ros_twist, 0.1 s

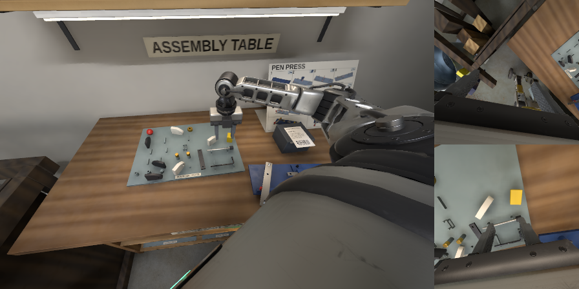R 413 -331 934, -1 0 -100, -55 -83 0, 50. L 437 362 1250, 0 0 -100, 0 -100 0, 110. Base. Head -38 48. Camera 102 -49 1344, 53 -41 -74, -62 -79 0

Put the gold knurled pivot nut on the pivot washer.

right_twist: {linear: {x: 0.231, y: 0.074, z: 0.002}, angular: {x: 0.00, y: 0.01, z: 0.08}}
right_gripper: {position: 0.050}
left_twist: {linear: {x: 0.000, y: 0.000, z: 0.000}, angular: {x: 0.00, y: 0.00, z: 0.00}}
left_gripper: {position: 0.110}
cmd_vel: {linear: {x: 0.000, y: 0.000}, angular: {z: 0.00}}
head: {pan: 0.00, tilt: 0.00}
